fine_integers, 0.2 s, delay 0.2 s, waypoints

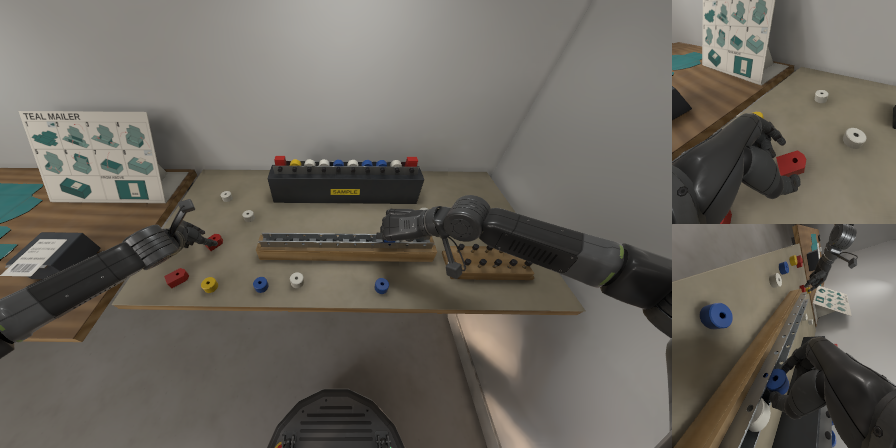R 513 -148 87, 57 0 -82, -1 100 0, 17, tips 16 24 124, 16 68 125, 6 45 63, -10 43 56, -22 42 51. L 543 381 43, 41 -33 -85, -63 -77 0, 32, tips 15 -14 125, 15 -80 126, 6 -43 74, -10 -40 66, -22 -39 60. Base. Head 0 45. Camera 92 1 586, 68 0 -73, 0 -100 0
51304,-14836,8676,-83,25290,12,1725,1567,2411,12413,1559,6808,12523,606,4464,6298,-1017,4256,5609,-2179,4153,5128,54288,38098,4314,26902,-9600,7758,3204,1454,-1444,12456,1471,-7962,12561,635,-4335,7435,-992,-4038,6569,-2169,-3883,5965,0,0,0,-13,7833

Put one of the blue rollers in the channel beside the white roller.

51056,-14799,7603,-91,24813,3,256,1715,4296,11903,1759,5141,12060,607,4466,6289,-973,4119,5730,-2141,4151,5131,54304,38112,4310,26850,-9727,7769,3229,1448,-1471,12454,1474,-7974,12561,636,-4336,7446,-1001,-4061,6576,-2149,-3882,5976,-41,51,3,-44,7778
